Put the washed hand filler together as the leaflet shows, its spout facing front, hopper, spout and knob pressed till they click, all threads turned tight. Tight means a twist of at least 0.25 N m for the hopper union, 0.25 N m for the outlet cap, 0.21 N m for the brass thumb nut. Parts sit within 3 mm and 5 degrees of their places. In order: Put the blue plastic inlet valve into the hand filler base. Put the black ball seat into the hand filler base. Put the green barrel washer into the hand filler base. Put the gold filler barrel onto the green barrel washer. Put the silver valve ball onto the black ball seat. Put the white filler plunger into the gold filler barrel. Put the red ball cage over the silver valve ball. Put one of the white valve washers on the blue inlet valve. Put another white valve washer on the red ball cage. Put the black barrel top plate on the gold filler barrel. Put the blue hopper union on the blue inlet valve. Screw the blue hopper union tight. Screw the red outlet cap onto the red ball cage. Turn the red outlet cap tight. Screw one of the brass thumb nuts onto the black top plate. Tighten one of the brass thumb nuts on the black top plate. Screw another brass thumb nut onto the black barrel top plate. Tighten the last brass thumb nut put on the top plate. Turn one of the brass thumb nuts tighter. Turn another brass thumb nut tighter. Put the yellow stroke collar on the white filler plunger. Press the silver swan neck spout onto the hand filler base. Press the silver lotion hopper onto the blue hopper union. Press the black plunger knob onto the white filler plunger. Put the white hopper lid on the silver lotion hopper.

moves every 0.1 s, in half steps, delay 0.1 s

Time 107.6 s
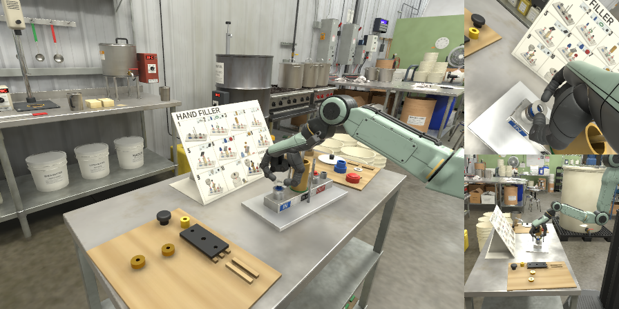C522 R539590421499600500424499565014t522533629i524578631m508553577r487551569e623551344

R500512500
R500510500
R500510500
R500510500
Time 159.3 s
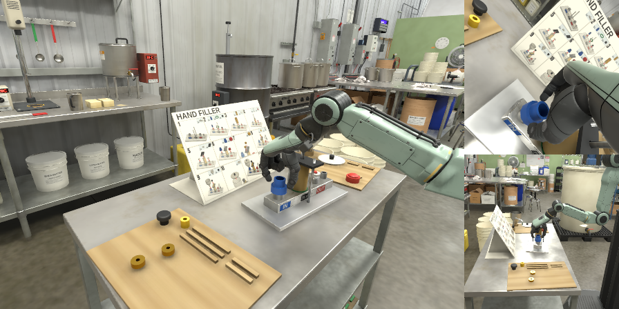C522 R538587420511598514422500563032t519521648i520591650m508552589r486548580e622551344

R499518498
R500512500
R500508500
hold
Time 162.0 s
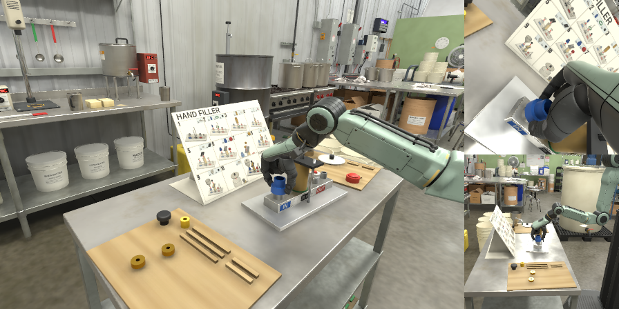C522 R538591420513598512432500573025t519525648i521584650m508554576r486550569e622551344

R500498500500534500500
R498500501500520500500
hold
R500498500t505527494
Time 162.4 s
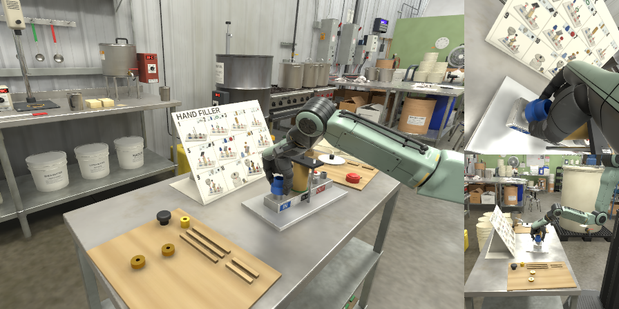C522 R538591420515598508453500588025t518524648i521583650m508554576r486552567e619550345

hold
R500500500500502500500
R500500500500512500500
R500500500500522500500
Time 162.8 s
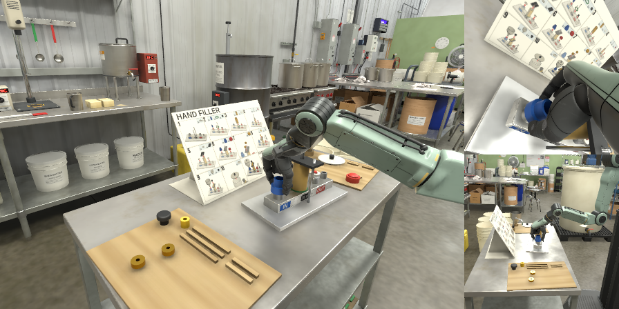C522 R538591420515598508454500589025t519524649i521583650m508554576r486552567e619550345

R498500501500528500500
R498500501499526498500
R500500500500516500500
hold
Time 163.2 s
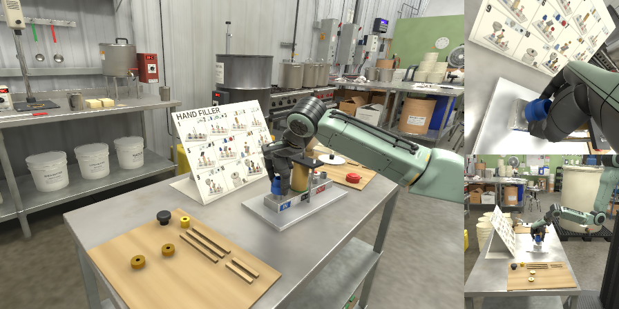C522 R538591420517598505471500596025t520525649i521584650m508554576r486552567e615550347

hold
R497500499499498498500t503520496i502481495
Rt501507499i501493499
R500500500500496500500t500499500i501500500
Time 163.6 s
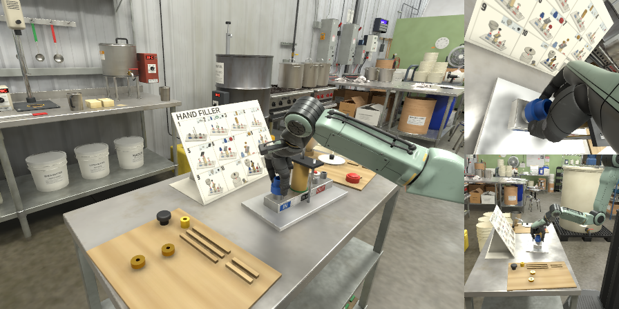C522 R538591420517598505473500596025t520525649i520584650m508554576r486552567e614550347

R500500500500494500500i500501500
R499500498500492500500
R499500498500490500500t500499500i500501500
R500500500500480500500t500497500i501502500
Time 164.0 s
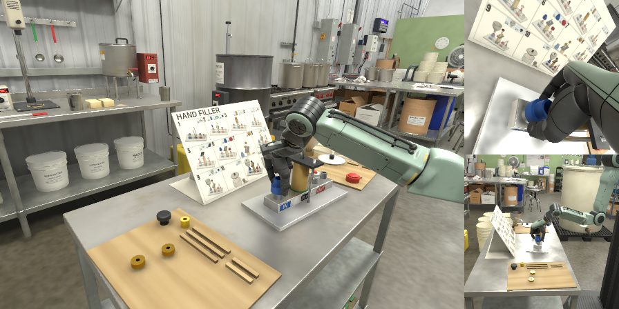C522 R538591420517598505469500595028t520523649i520586650m508554576r486552567e615550347

R502500499500468500500t500496500i501503500
R503500498500464500500t500498500i500502500
R502498499501464502500t500501500i499502500m500499506r500498505
R502500499501464502500t500502500m500500507r500498506
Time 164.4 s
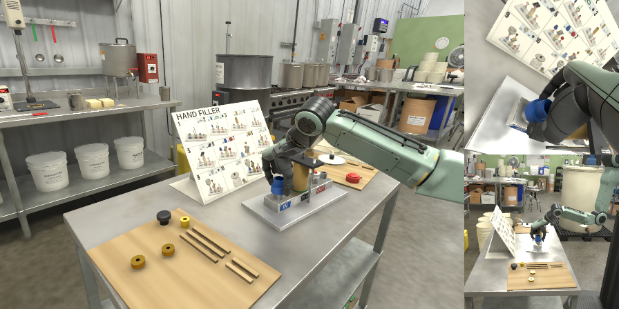C522 R538591420516598509449500586033t520519649i521589650m508554576r486552567e619551345

R500500500500464500500t500502500i499501500m500500507r500499506
R500500500500464500500m500500507r500499507
R502500499500468500500m500499506r500499506
R502500499500480500500r500499504
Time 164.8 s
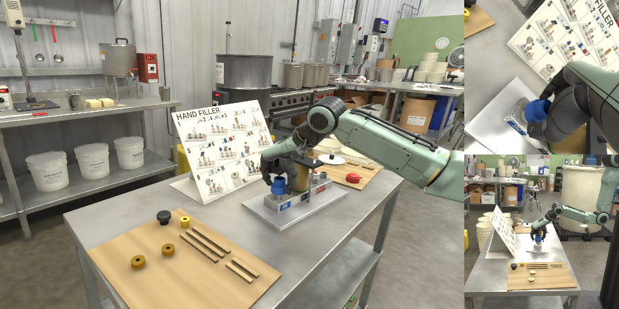C522 R538591420513598513427500569031t520521649i520590650m508553585r486550575e622551343

Rr500499502
hold
Rm500500501
Rt500502500i500498500
Rt500505500i500495500
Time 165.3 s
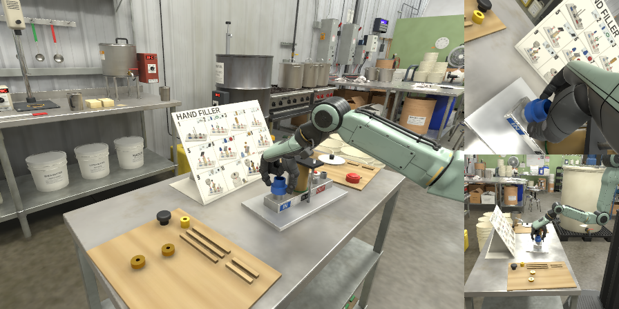C522 R538591420511598514422500562031t520522649i520590650m508552589r486548579e623551343

Rt500505500i500495500
Rt499500500i500495500
Rt500504499i500495499
Rt501515497i502486497m500500497r500500498
Rt502525494i504477494m500499496r500500496
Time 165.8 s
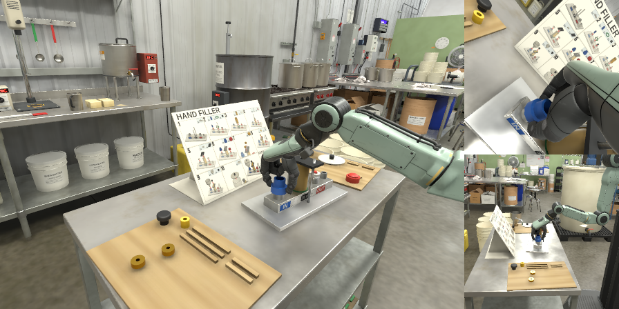C522 R538591420511598514422500562027t520523649i520586650m508552589r486548579e623551343

Rt502528493i504475493m500500496
Rt502528493i504474493m500500496r500500496
Rm500500496r500500497
Rm500500496r500500497
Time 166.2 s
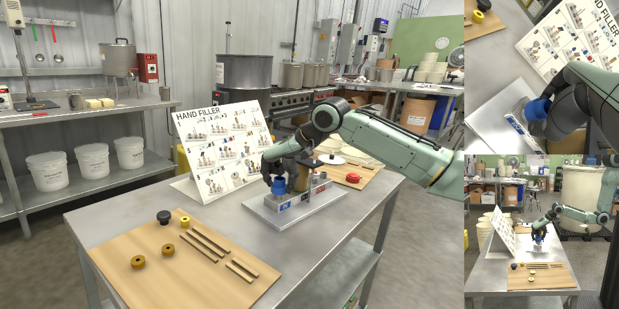C522 R538591420511598514422500562024t520525648i520584650m508552584r486548575e623551343

Rm500500496r500501497
hold
R500500500500502500500m500500497r500501497
R498500501500516500500
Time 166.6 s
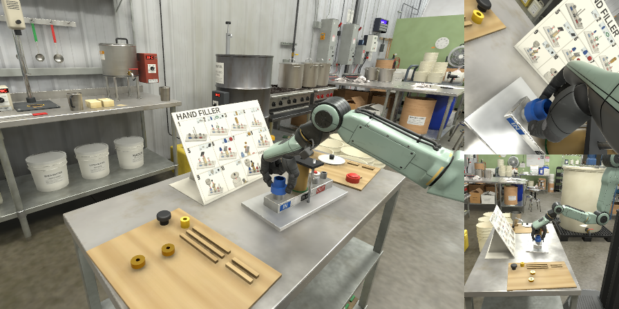C522 R538591420511598514422500562024t520525648i520584650m508552579r486549571e623551343

R498500501500530500500m500501498r500501498
R498500501500534500500
R498500501500536500500t504528493m500502499r500502499
R500500500500536500500
